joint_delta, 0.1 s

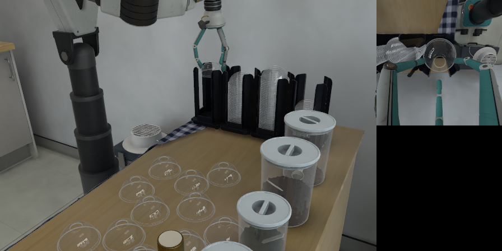R joints 71 -11 -80 72 -111 91 111, 401 283 217, 0 9 -100, -86 51 4, 79, tips 0 -48 199, 43 26 199, -35 20 199. Torso joints 507. Base. Camera 1008 -868 579, -49 76 -42, 85 52 -4

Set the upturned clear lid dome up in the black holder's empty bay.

R471503476485479466489485t500506499i494492499m500500500 B500500500
